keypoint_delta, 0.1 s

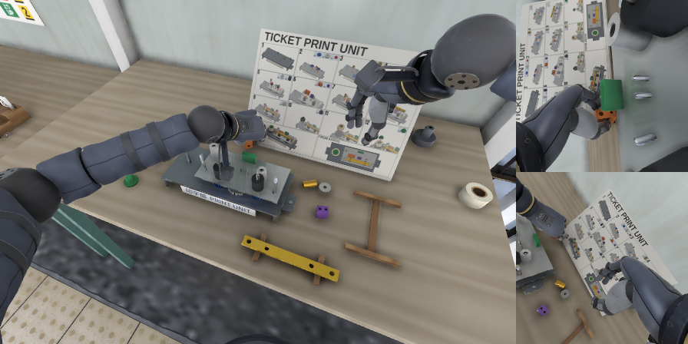R 197 324 371, 0 100 0, -17 0 98, 34, tips 15 22 125, 24 71 126, 7 71 125, -10 40 66, -21 40 59. L -34 477 511, -18 79 59, -96 0 -29, 17, tips 16 -32 124, 24 -64 125, 6 -64 125, -10 -42 57, -22 -42 52. Base. Head 0 50. Camera 1375, -1 77 64, 100 1 0

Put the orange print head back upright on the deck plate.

R500500500501500495499500504t500501500i500500500m500499500r500500500l500500500 L500474500515499505486499496t502483495i499507498m500509497r500500500l500500499 B500500500
